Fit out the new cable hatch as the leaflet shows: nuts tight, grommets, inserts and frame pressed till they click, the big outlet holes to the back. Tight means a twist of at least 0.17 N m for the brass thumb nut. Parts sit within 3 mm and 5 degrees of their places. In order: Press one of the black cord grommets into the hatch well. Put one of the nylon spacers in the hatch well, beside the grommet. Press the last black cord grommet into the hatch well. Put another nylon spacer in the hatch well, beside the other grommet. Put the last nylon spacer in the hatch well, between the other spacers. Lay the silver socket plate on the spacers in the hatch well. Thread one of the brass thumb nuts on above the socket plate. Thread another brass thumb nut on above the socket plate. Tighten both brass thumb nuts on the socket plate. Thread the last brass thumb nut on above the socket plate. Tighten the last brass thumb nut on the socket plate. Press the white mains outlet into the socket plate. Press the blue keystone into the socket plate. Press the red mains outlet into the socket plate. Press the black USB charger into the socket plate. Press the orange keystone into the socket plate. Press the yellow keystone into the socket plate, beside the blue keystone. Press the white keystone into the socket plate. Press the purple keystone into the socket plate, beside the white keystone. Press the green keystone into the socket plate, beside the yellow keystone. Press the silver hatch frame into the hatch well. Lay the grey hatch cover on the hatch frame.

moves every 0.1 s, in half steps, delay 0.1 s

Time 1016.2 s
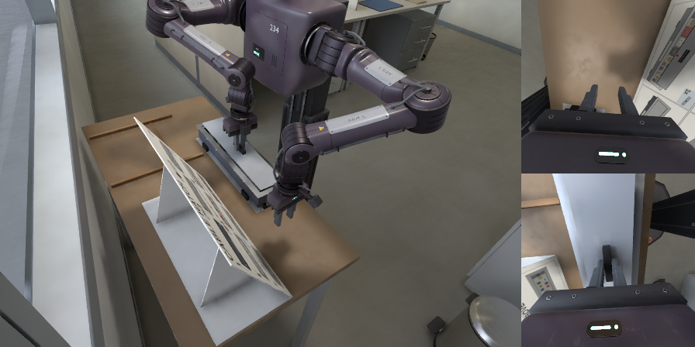C542 R495685480499600500583500555014e436584508 L531686400500600500423500437038e599589406

hold
hold
R499498503
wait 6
R495494503498500508500
R490492503497500514500
R493498504497500511500
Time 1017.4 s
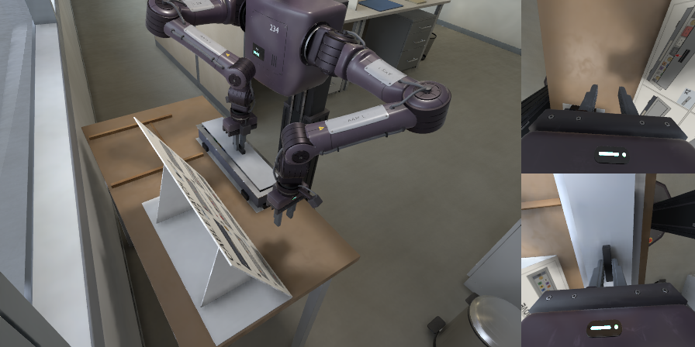C542 R495685480497600500583503555014e436584507 L531686400500600500423500437038e599589406

R499508503
R507506500
R516500500
R512500500503500493500
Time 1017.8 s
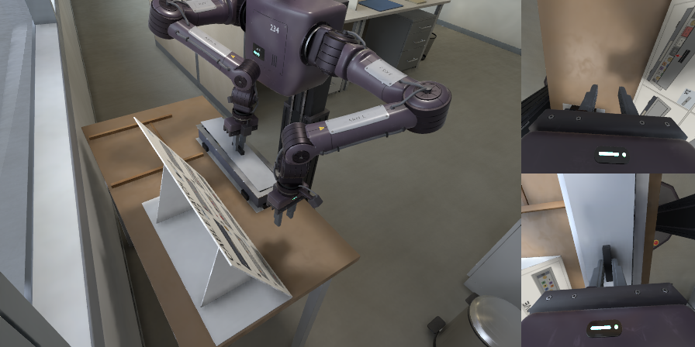C542 R495686480492600499583507555014e440584504 L531686400500600500423500437038e599589406

R504504500506500487500
R501506497504500488500
R501506497499500494500
R502504499496500498500
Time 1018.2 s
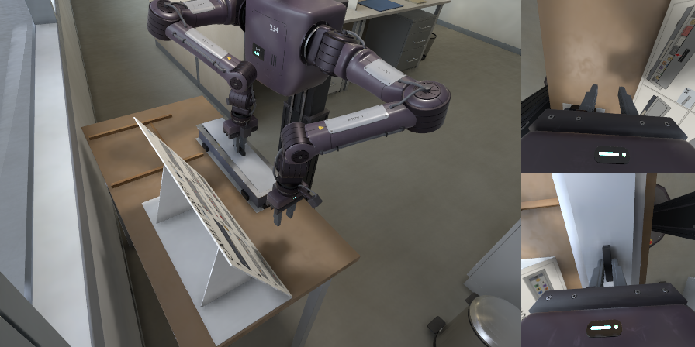C542 R495687480498600502583500555014e437586506 L531686400500600500423500437038e599589406

R502504499496500498500
R501504502
R499502503
hold
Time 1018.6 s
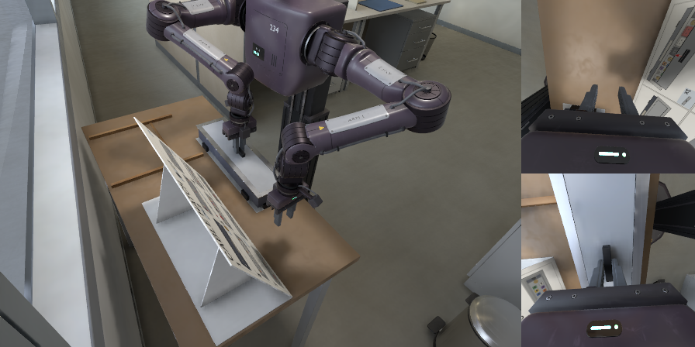C542 R495688480500600500583500555014e435587508 L531686400500600500423500437038e599589406

hold
hold
R499502503499500498537
hold
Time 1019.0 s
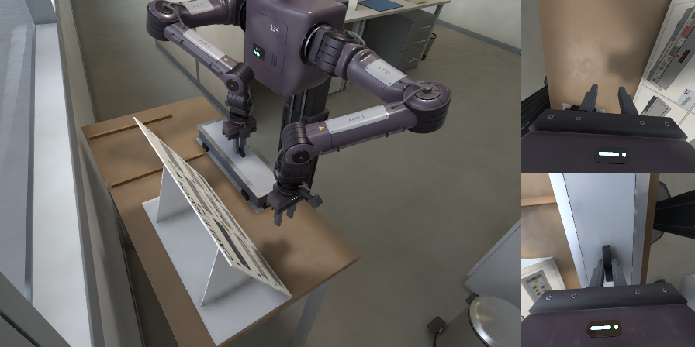C542 R495688480500600500583500555014e435587508 L531686400500600500423500437038e599589406

hold
hold
hold
hold
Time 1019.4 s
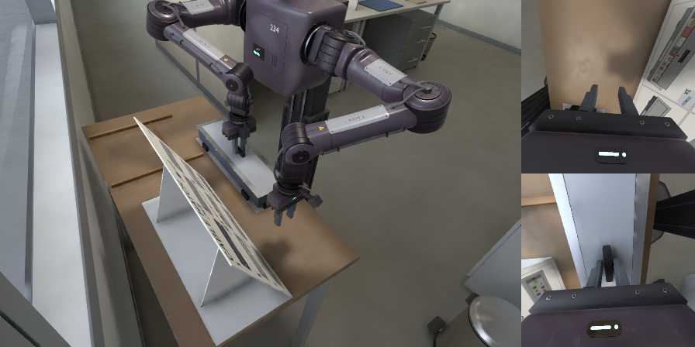C542 R495689480500600500583500555028e435587508 L531686400500600500423500437038e599589406

hold
hold
R497490507
R489472516
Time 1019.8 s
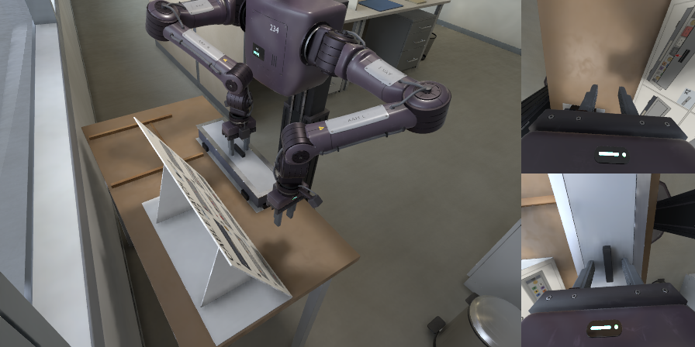C542 R495689480501600500583499555051e435587508 L531686400500600500423500437038e599589406

R471454534e473462537
R454442556
R436450576
R419472591
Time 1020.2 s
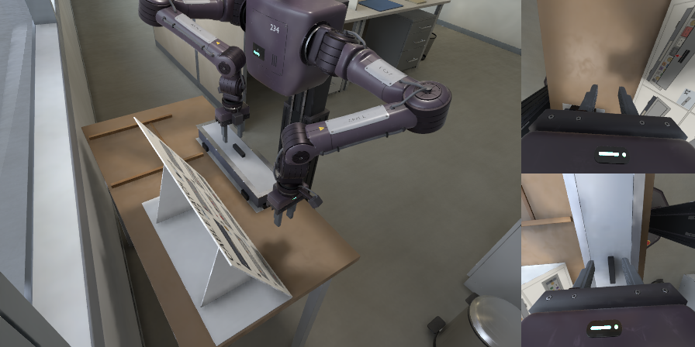C542 R485677491501600500583500555051e425578523 L531686400500600500423500437038e598589406

R419490593e452480629
R431498583501500502500
R450498560
R469500537
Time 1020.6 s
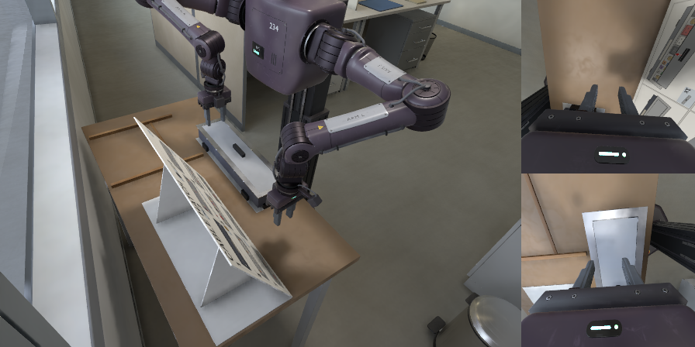C542 R470676507500600500583500555051e418575545 L531686400500600500423500437038e598588406

R482500520
hold
hold
hold
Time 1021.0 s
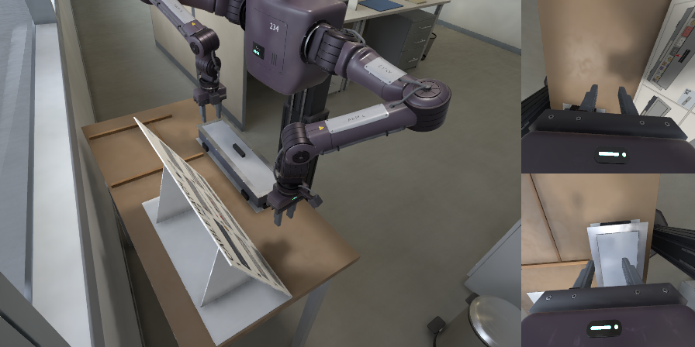C542 R467676511500600500583500555051e417575554 L531686400500600500423500437038e598588406

hold
hold
hold
hold
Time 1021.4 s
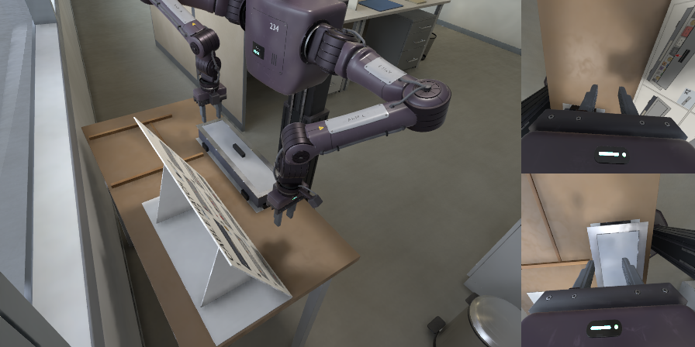C542 R467676511500600500583500555051e417575554 L531686400500600500423500437038e598588406

hold
hold
hold
hold
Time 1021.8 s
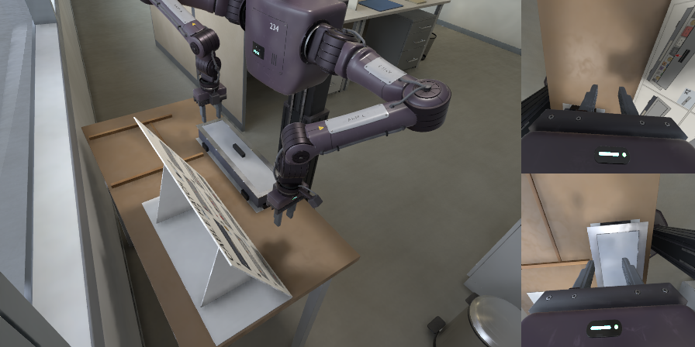C542 R467676511500600500583500555051e417575554 L531686400500600500423500437038e598588406

done
